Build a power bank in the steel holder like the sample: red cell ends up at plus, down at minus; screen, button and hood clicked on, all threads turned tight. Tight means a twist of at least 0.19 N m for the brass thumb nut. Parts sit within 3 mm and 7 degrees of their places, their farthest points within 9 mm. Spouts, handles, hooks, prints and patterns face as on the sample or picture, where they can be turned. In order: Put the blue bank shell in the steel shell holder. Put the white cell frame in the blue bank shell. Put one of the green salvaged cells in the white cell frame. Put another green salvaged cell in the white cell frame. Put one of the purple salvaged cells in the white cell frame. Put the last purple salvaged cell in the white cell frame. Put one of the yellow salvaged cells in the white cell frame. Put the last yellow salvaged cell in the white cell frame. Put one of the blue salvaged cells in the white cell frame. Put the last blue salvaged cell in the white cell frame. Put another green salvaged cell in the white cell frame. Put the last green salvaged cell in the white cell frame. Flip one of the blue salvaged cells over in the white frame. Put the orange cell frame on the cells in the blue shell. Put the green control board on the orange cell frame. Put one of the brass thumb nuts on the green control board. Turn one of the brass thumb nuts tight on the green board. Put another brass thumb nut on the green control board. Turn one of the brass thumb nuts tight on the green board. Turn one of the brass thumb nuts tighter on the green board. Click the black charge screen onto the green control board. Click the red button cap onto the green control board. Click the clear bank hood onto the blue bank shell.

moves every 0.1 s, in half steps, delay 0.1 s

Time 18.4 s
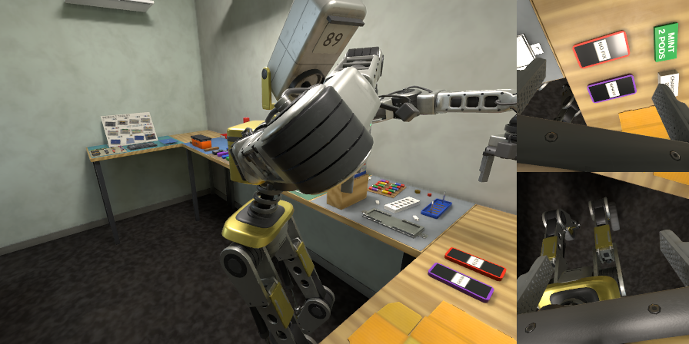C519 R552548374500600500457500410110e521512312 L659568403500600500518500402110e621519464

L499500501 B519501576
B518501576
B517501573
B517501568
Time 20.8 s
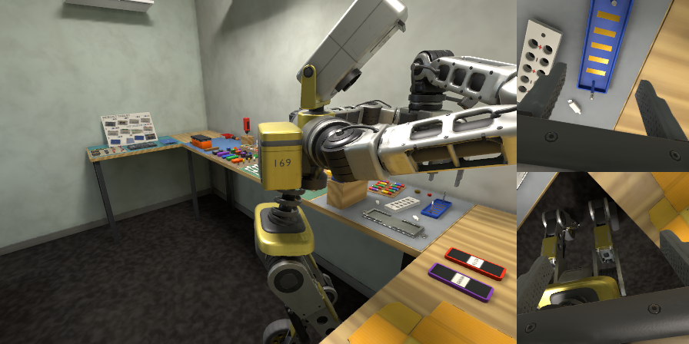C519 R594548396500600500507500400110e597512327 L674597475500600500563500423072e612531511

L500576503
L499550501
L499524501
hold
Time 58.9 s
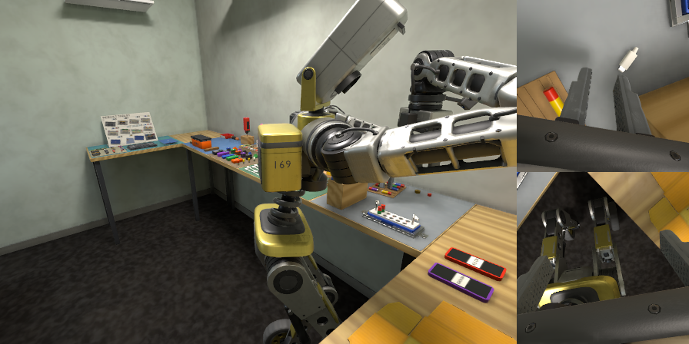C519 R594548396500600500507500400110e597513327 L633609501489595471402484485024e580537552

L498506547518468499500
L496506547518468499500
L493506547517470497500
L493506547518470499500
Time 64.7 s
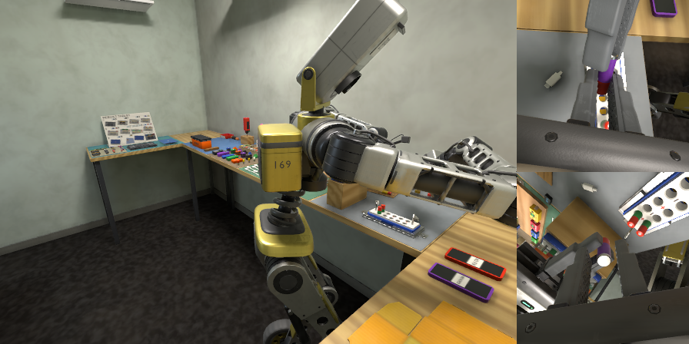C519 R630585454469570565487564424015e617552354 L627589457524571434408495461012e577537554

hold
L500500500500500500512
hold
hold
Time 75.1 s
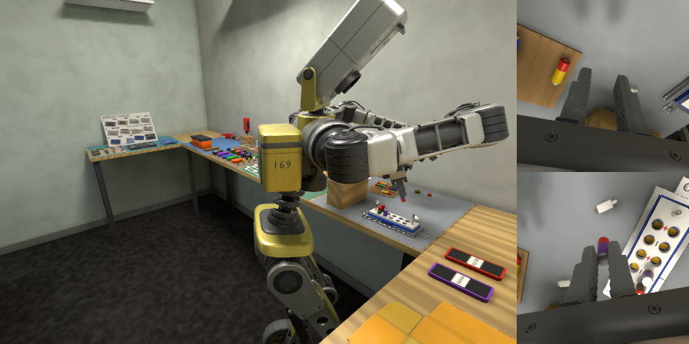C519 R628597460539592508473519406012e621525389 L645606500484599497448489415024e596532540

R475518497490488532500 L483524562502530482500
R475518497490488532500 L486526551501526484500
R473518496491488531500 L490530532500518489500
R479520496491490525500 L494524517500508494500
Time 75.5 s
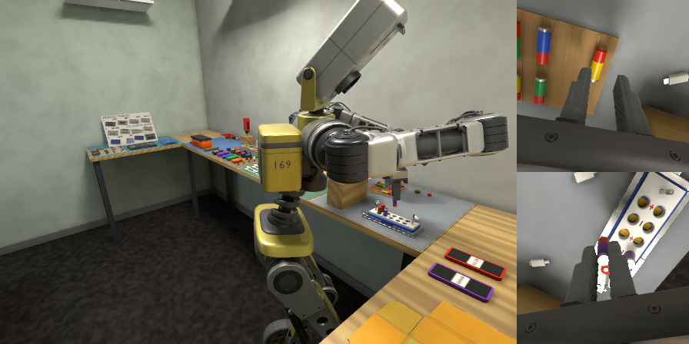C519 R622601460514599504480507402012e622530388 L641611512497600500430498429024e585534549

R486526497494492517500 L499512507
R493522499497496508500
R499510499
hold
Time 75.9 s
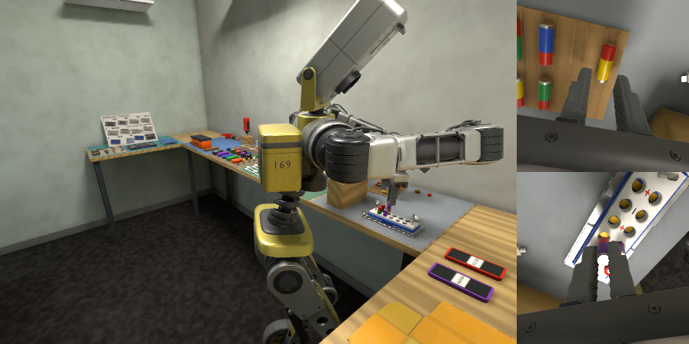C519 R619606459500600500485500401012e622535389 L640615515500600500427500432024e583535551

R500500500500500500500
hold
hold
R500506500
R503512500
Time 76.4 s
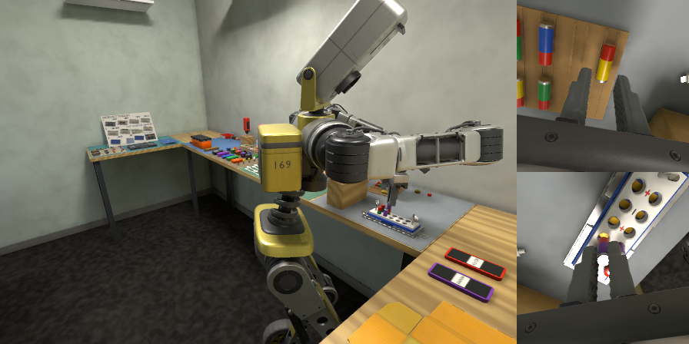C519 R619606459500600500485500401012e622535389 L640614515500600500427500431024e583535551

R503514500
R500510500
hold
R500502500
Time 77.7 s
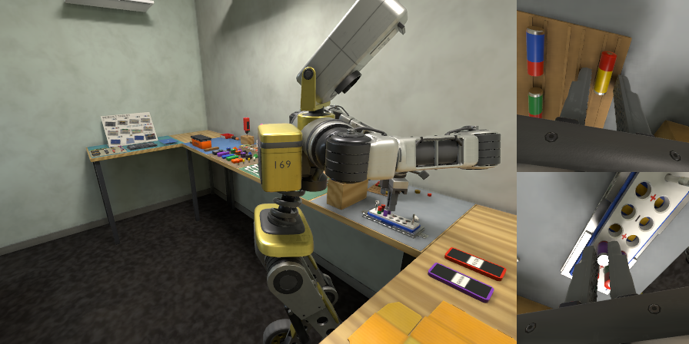C519 R619611459500600500485500401012e622537389 L640621515500600500427500431024e584537550

R500502500500500500510 L500500500500500500476
R500502500500500500504
hold
hold
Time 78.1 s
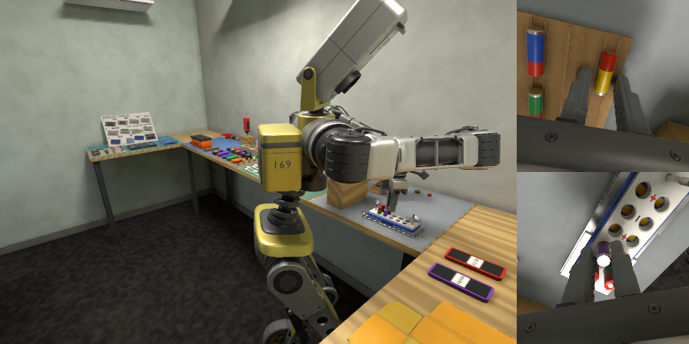C519 R619612459500600500485500401016e622538389 L640621515500600500427500431024e584537550

hold
hold
R500496500
R500484500
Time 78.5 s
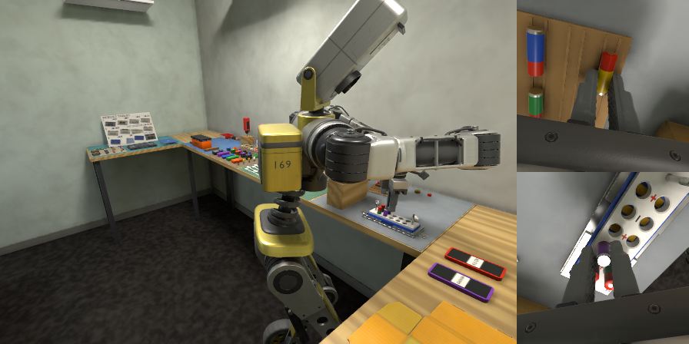C519 R619612459500600500485500401016e622538389 L640621515500600500427500431012e584537550

R501468499501500501500 L500496500
R511454494508502509500 L500480500
R523448489517504517510 L500462492499500499500
R530458485521504521500 L499452459489500491500
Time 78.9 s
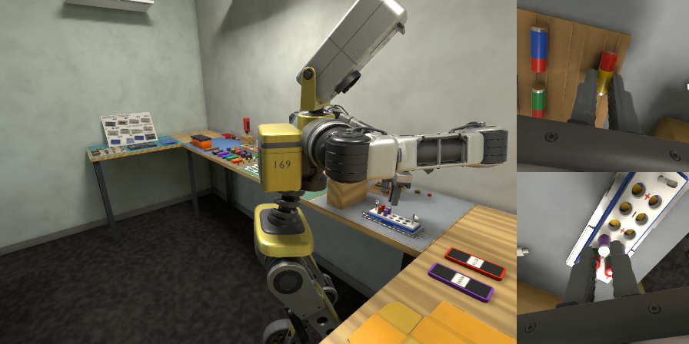C519 R621604458496600505484504401016e622535386 L640618515500600500427500431012e584536550

R533472485524504524500 L496450425479502484500
R533476485524504524500 L493456405472504480500
R533476485524506524500 L493464397470506479500
R533474485525506523500 L493468394469506477500e494500503
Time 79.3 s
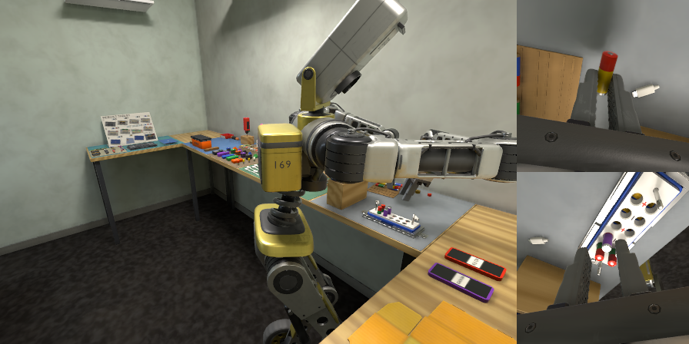C519 R628597455479595523479518404026e622538373 L639608498512598483426498433012e580534552

R534474483525504523500 L495468395469504477500e499500501
R534474483524504524500 L492466395469504477500e503506500
R533474485524506524500 L493466394469506477500e510510496
R533474485524506524500 L493466397469506477500e516510493
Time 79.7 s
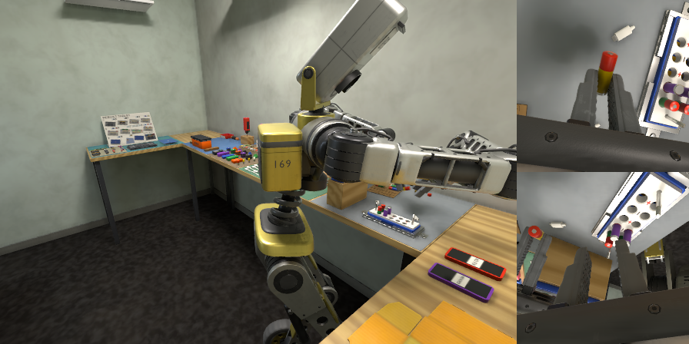C519 R635591451464584542470532410026e621543365 L637600474527588461423496437012e580535552

R531474483523504523500 L492466401470504479500e520512489
R524478487518502516500 L493472422476504484500
R516488493511502511500 L495482449483504489500
R507494499 L499490476
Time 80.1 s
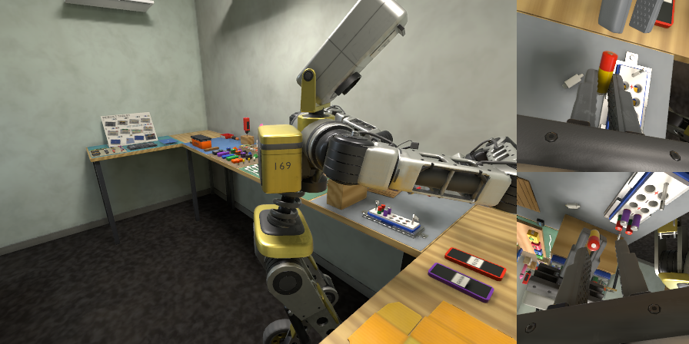C519 R641586448454570555463541417026e620549362 L636594455537574444420494440012e584537550

R500500500501500501500
R500500500
R500500500
hold
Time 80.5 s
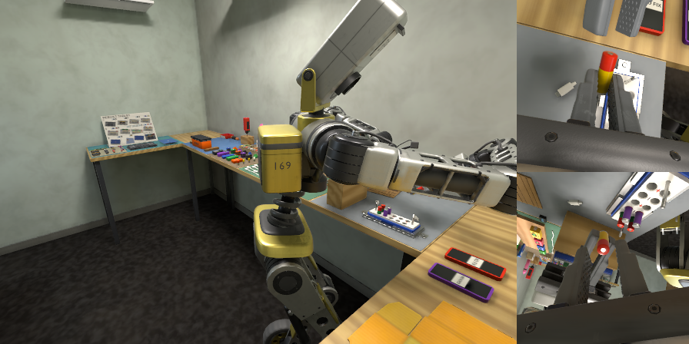C519 R642585447453569556462541417026e620549362 L635593454537572442419494441012e585538549

hold
R493510507 L500500500
R487518515
R484520518e499504504
R487516515
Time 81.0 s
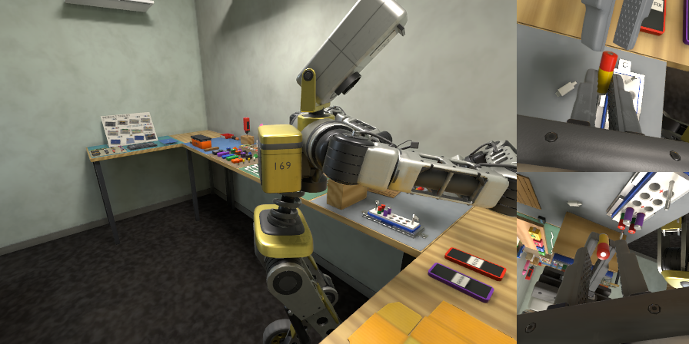C519 R640588450453569556462541417026e620550363 L636593454537572442420494441012e585538549

R493510507
hold
R500500500
R500500500500502500474
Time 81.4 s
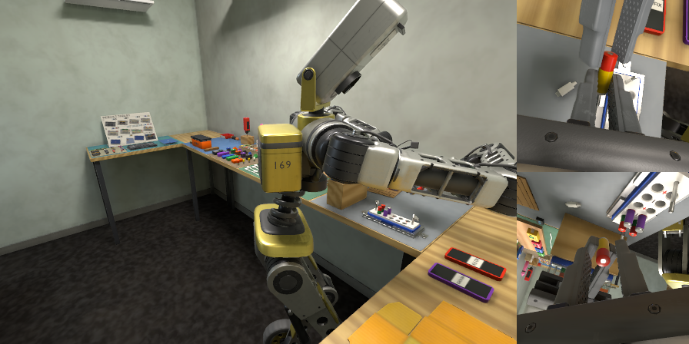C519 R638590451453569556462541417026e620551364 L635593454537572442420494441012e585538549

hold
hold
R500500500
L500500500500500500512
hold
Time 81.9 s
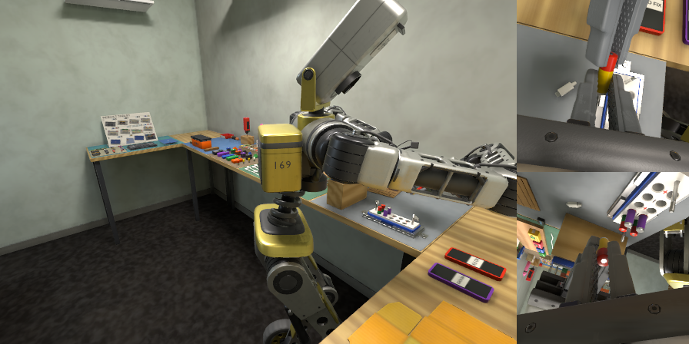C519 R638590451454569556461541418012e620551363 L635593454537572442419494441012e585538549

hold
hold
R501498499 L499500504
R509490492 L491500517
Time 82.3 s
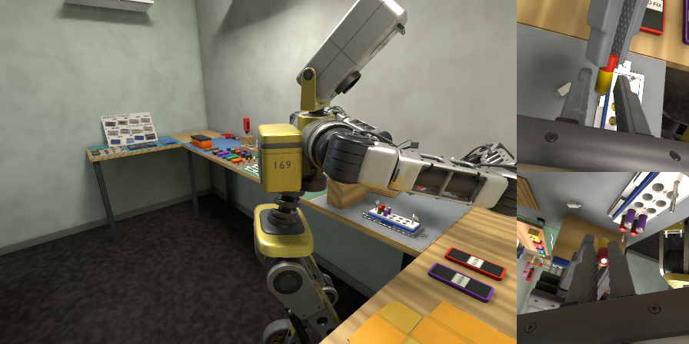C519 R638590451454569556461541418012e620551363 L635593454537572442420494441024e585538549

R510482484497498497500 L488502537500498500500
R496494487489496489500 L507510564
R480510494480496480500 L529516586500496497500
R469522500477496477500 L542518596500496497500
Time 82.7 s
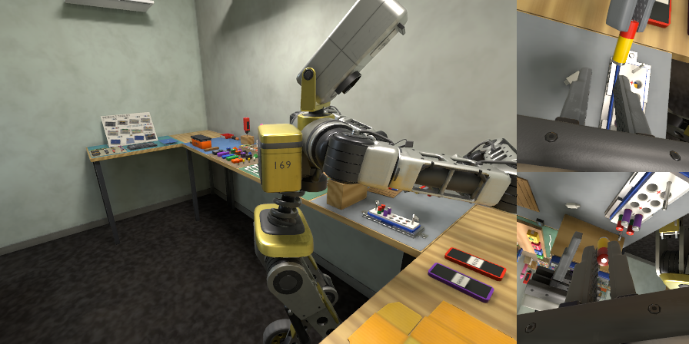C519 R639588449456572553464540416012e620548362 L635594462538573442420494440024e578538554

R466524503476496476500 L545520599501496499500
R466526503475494477500 L542522602501496499500
R465526504475494477500 L535522603500496497500
R465526504475496477500 L528522605501496496500e469500511
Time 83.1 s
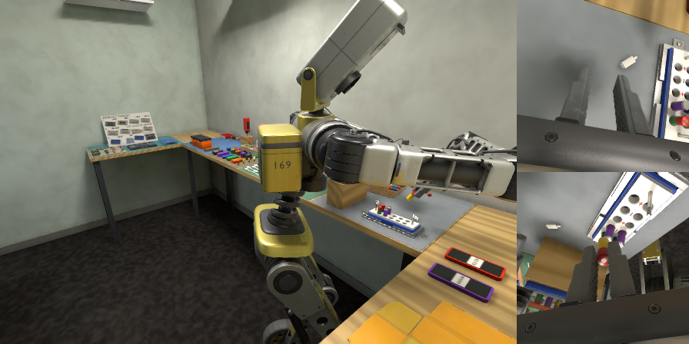C519 R632593449468587537473529408012e621543363 L645598483541572444422496437024e568539558

R467524504476496476500 L521520606503496497500e467502510
R466524503476494476500 L514520608503496497500e469508508
R466524503475494477500 L507522606500496497500e473508507
R467522504476496479500 L499520607500496497500
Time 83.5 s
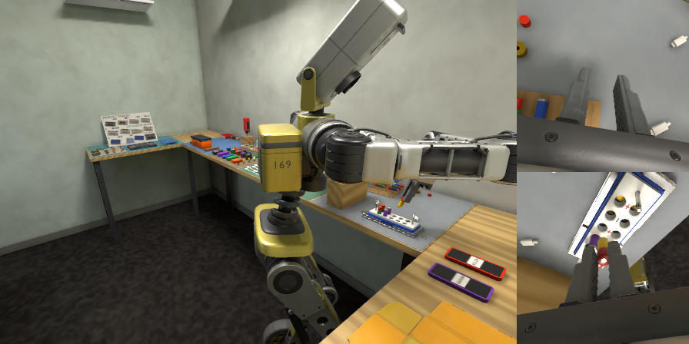C519 R624598450484597518481515403012e622537369 L650603507544572446424498435024e561541560

R470524504477496480500 L494522607501496499500
R479526501485496484500 L490520606503496497500
R489526500492498491500 L490522600503496497500
R494516500 L493526569
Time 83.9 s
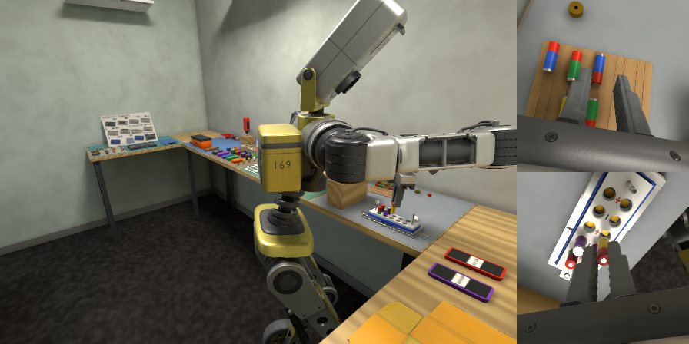C519 R618604451498600502485501401012e622533380 L649608531547571448426499432024e556542562

R497506500499500499500 L497528537500498500500
R500500500 L500518514
hold
L500500500
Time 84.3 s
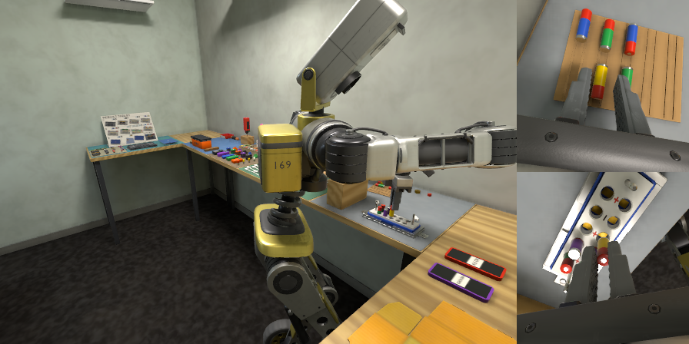C519 R617606451500600500485500401012e622534381 L648613541548571448427500431024e556544561

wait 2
R503506500
R503514500
R500514500500500497500
R500510500
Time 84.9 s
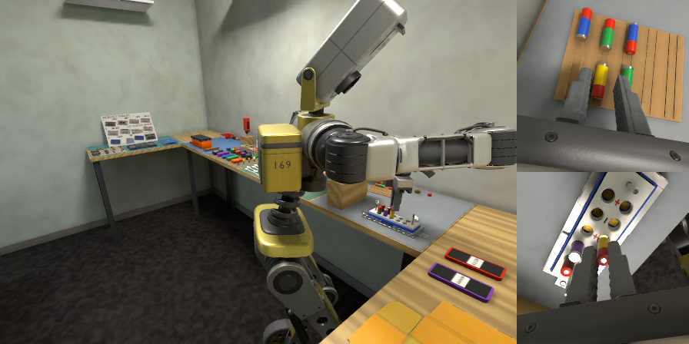C519 R618607451500600500485500401012e622535381 L648613541548571449427500431024e556544561

R500506500500500500500
hold
hold
hold
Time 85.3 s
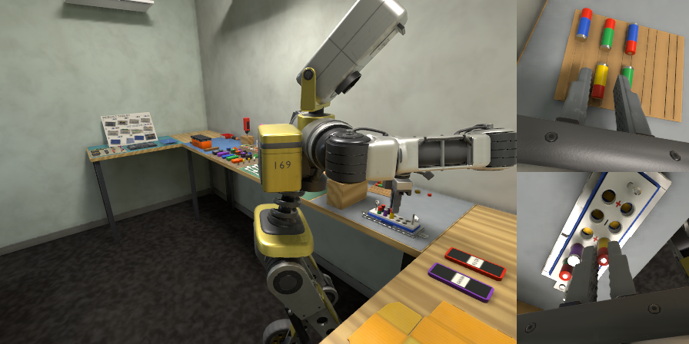C519 R618609451501600500485500401012e622535382 L648613541548571449427500431024e556544561

R500504500 L500514500
R500510500 L500526500
R500512500 L500530500
R500510500 L500524500
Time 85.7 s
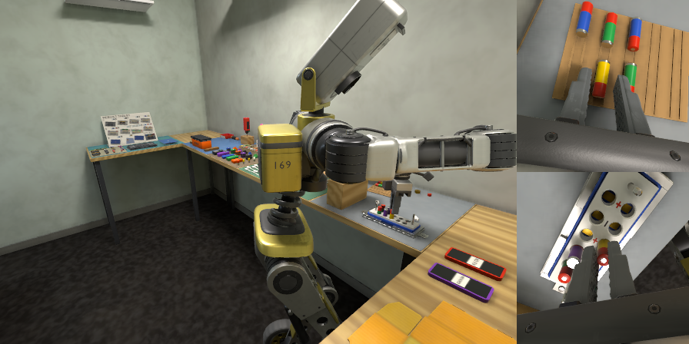C519 R618610451501600500485500401012e622536382 L648616541548571449427500431024e557545561

R500506500 L499514499
hold
L500500500
R500500500500500500510 L500500500500500500476
R500500500500500500504
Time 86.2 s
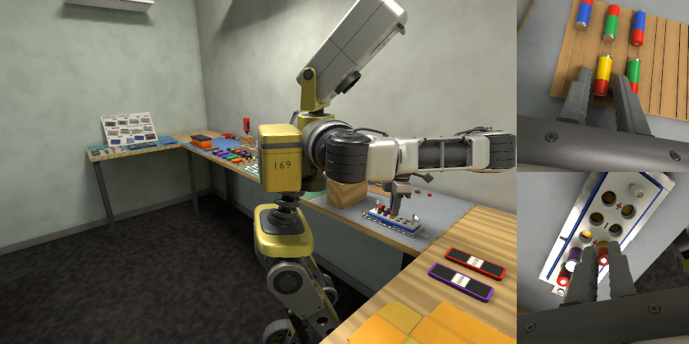C519 R618611451501600500485500401012e622537382 L648619541549571449427500431024e558546561

hold
hold
hold
hold
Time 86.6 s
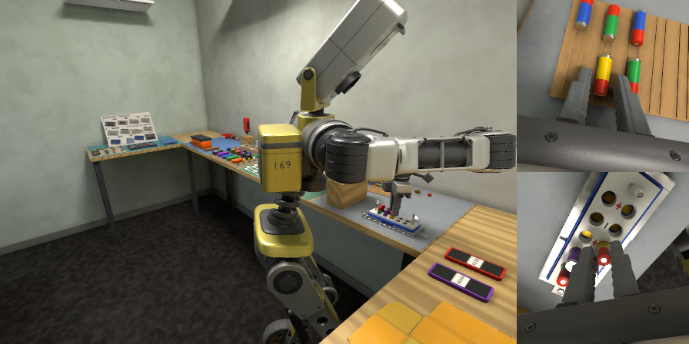C519 R618611451501600500485500401016e622537382 L648619541548571449427500431024e558546561

hold
hold
R500498500 L500498500
R500486500 L500482500
R500472497 L500466497501500501500
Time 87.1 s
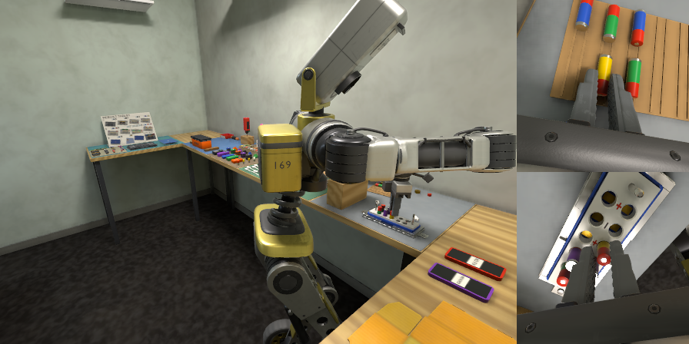C519 R618611451501600500485500401016e622537382 L648619541548571449427500431012e558546561

R499454479 L494454477506496511500
R496444456e499458453 L489454455510492521500
R495448435 L485470442513490527500
R495460421 L483492438514488531500
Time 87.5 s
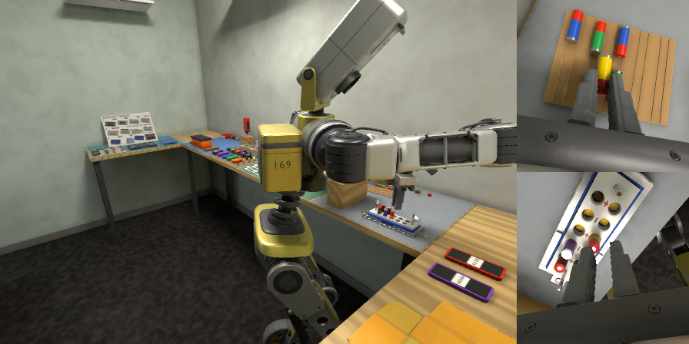C519 R617602446501600500485500401016e622531376 L647610536544577453430497429012e555541562

R493468417 L482502436514488531500
R492472424 L482502436514486531500
R493488448 L482502436514486531500
R497508472 L483500438515488533500e559486483
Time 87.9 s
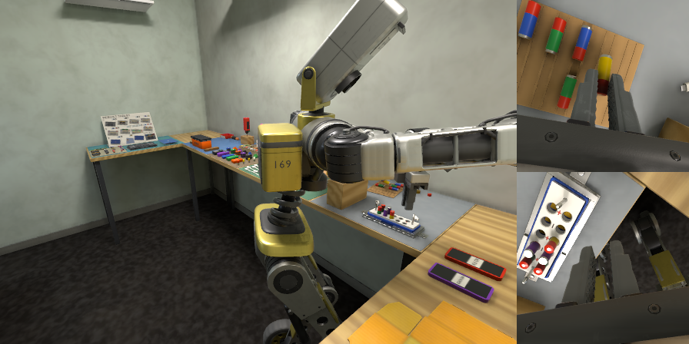C519 R616594429501600500485501401016e619525358 L643609522529590466438490422012e561539561

R500512489 L483500438515488533500e565482478
L482498436514486531500
L479500436514486531500
L481498435514488531500
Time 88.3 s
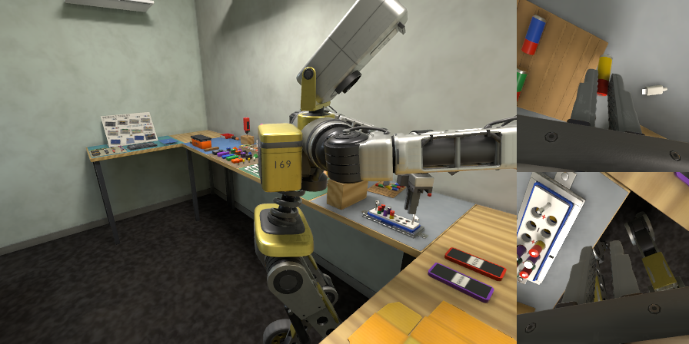C519 R615595425501600500485500401016e618526355 L639609508509597479448486415012e574536556

L481498435514488531500
L481496435514488531500
L481496435514488531500
L481496435514488531500
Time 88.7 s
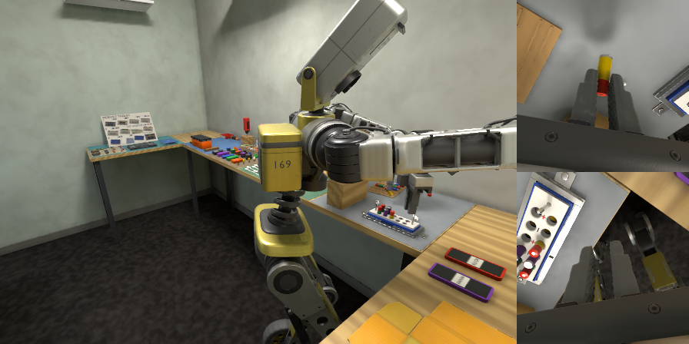C519 R615595425501600500485500401016e618526355 L634608494487599490460486409012e589535546

Re500502500 L481496435514488531500e563496432
L481494435514488531500
L482494433514488531500
L481494432514488531500
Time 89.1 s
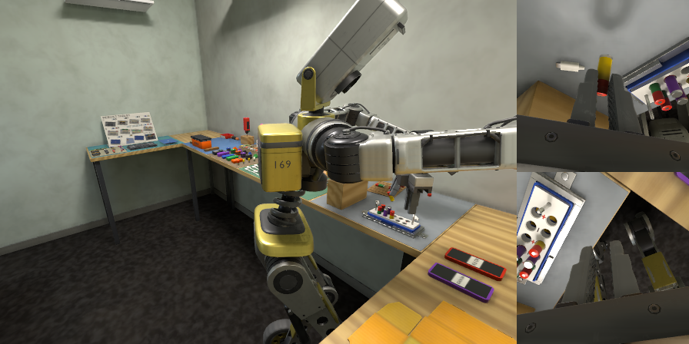C519 R615595425501600500485500401016e618526355 L629607480464593499472488405012e603534531

L481494432514488531500
L482492433514488531500
L481492435514488531500
L482496439514488528500
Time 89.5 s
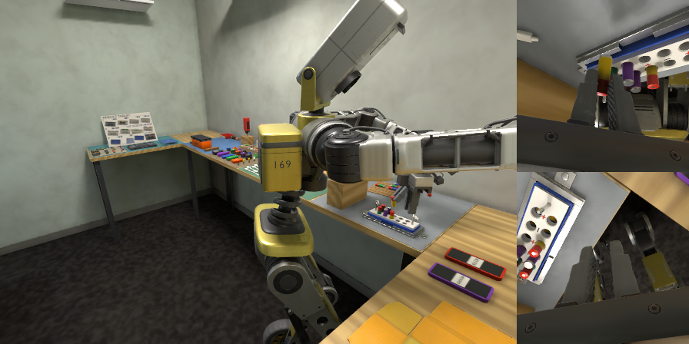C519 R615595425501600500485500401016e618526355 L625606465443582505483494402012e611538514

L489508455510492521500
L493518473506496511500
L496514490501498504500
L499504499
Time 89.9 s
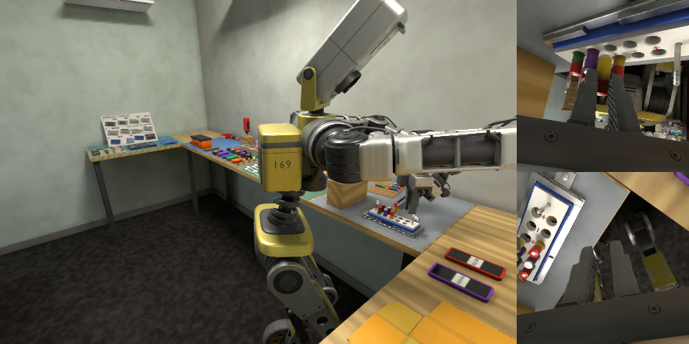C519 R615595425501600500485500401016e618526355 L622607455430571507490500401012e614544501

L500500500
hold
hold
L503506500
L503512500
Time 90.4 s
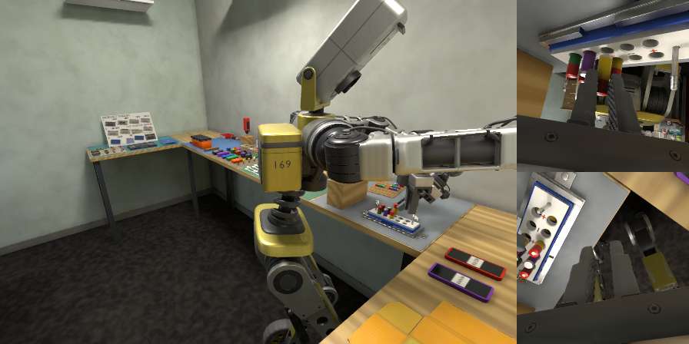C519 R615595425501600500485500401016e618526355 L622608454430571507490500400012e614544500

L500514500
L500510500
L500506500
hold
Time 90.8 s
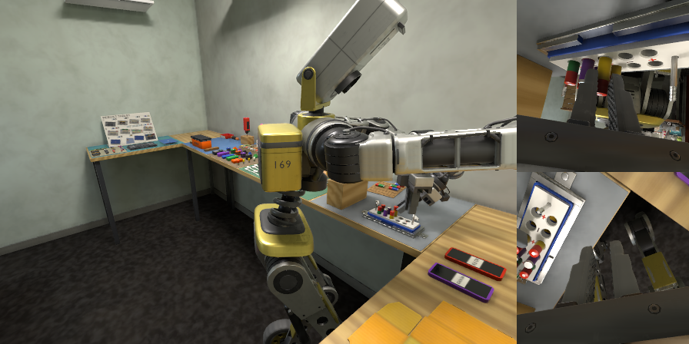C519 R615595425501600500485500401016e618526355 L622610454430571507490500400012e614546500

hold
hold
L500504500
L500510500
L500512500
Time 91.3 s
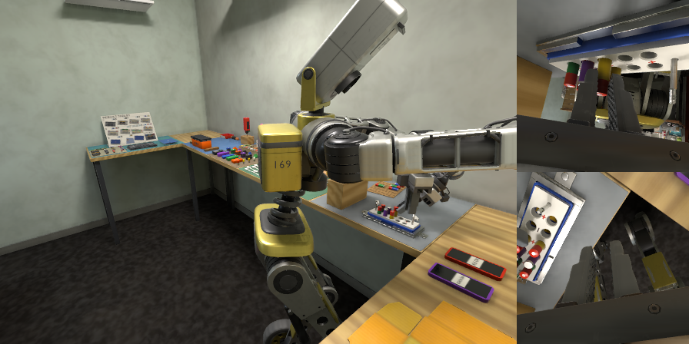C519 R615595425501600500485500401016e618526355 L622611454430571507490500400012e614546499

L500510500500500500510
L500506500500500500504
hold
hold
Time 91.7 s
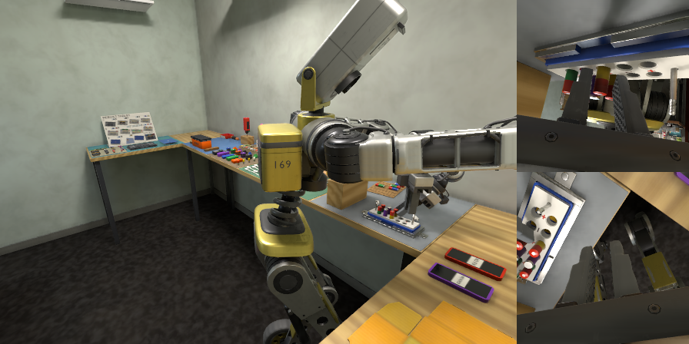C519 R615595425501600500485500401016e618526355 L622613454430571507490500400016e614547499

L500498500
L500484500
L503468503
L508456520497506494500
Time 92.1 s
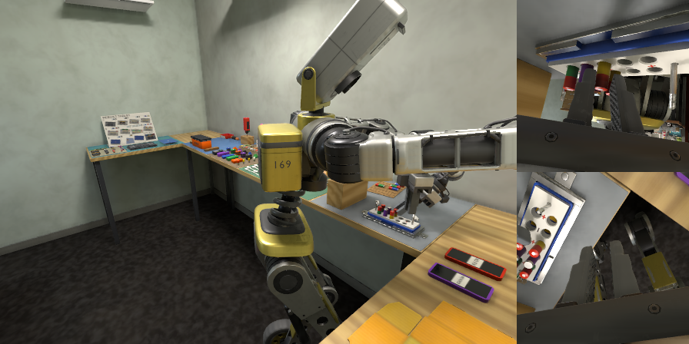C519 R615595425501600500485500401016e618526355 L622610454430571507490500400016e614547499

L517452543494512489508
L525474565492516483500
L532500578489520477500
L534512582489522474500
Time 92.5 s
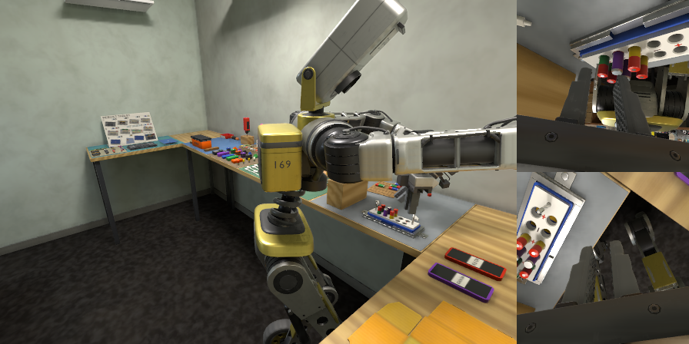C519 R615595425501600500485500401016e618526355 L627603465438578509480496402024e613539508

L535514584490524476500
L535512584490524476500e473482558
L535512584489522474500e471484559
L535510584487522476500e466490559
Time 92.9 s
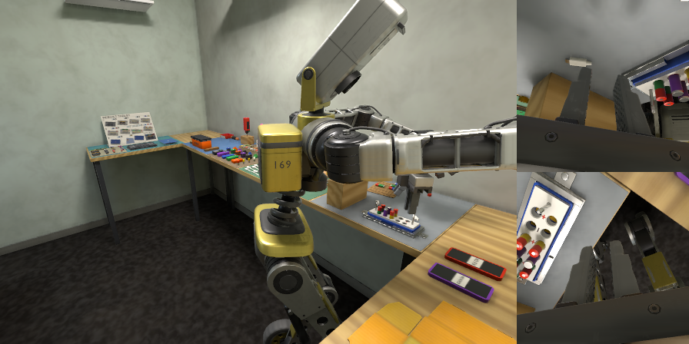C519 R615595425501600500485500401016e618526355 L635606483456589511462493408024e608536521

L534512582489522477500e464494555
L535512581490522476500e460494554
Re500494503 L536508579489522474500
L535510581489524474500
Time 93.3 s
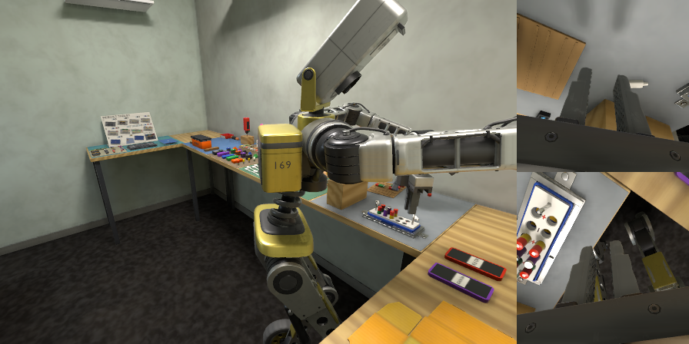C519 R615595425501600500485500401016e618526355 L643609501475596509446494416024e601534534

L535512581490524476500
L534512579489522477500
L532510572489520477500
L522516551493514484500
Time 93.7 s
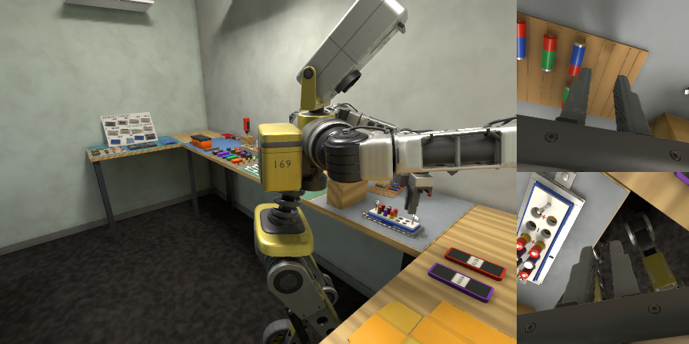C519 R615595425501600500485500401016e618526355 L651611519494600502432497427024e592535544

L513522527497508492500
L506516511
hold
hold
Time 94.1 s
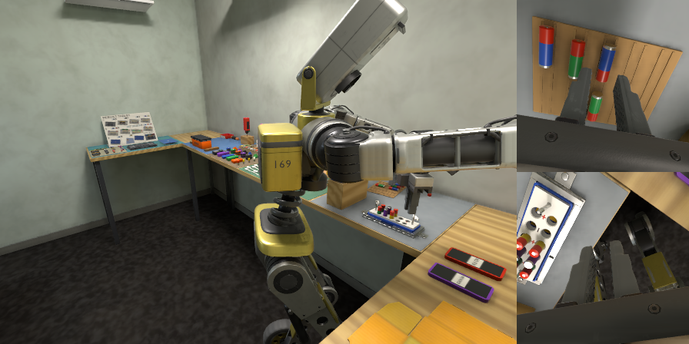C519 R615595425501600500485500401016e618526355 L653614525500600500428500431024e588537546

hold
hold
L500514497
L500528497
L500532500
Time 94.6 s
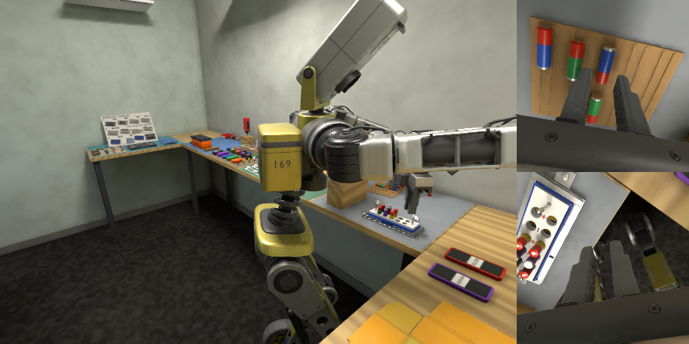C519 R615595425501600500485500401016e618526355 L653616524500600500428500431024e589537546

L500524500
L500514500
L500504500
hold
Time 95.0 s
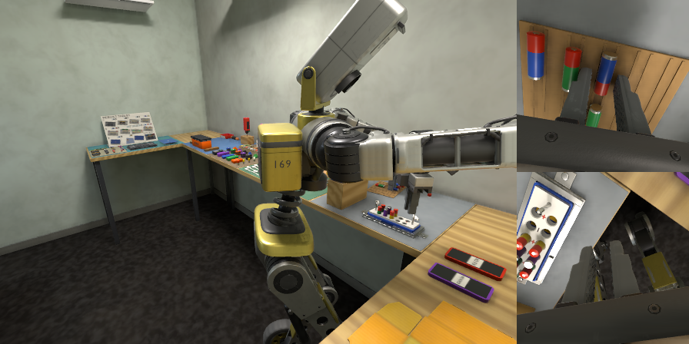C519 R615595425501600500485500401016e618526355 L653621524500600500428500431024e590540545

L500500500499500499476
hold
hold
hold
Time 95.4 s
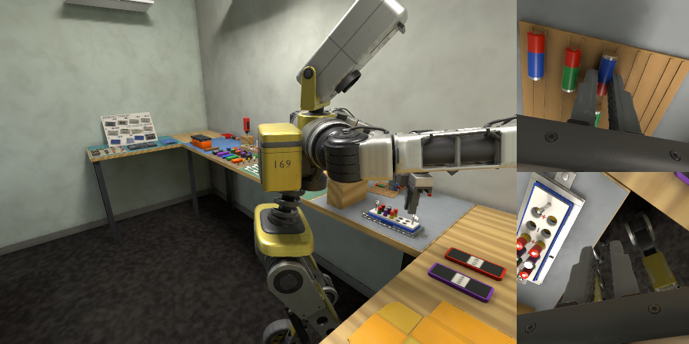C519 R615595425501600500485500401016e618526355 L653621524500600500428500431012e589540546

R501500501500500500510 L500496500
R510496510504498504500 L499480499
R520492523511498509500 L499460493499500499500
R531488540520496514500 L495448466490502490500
R544482555525494517500 L488444433480504483500
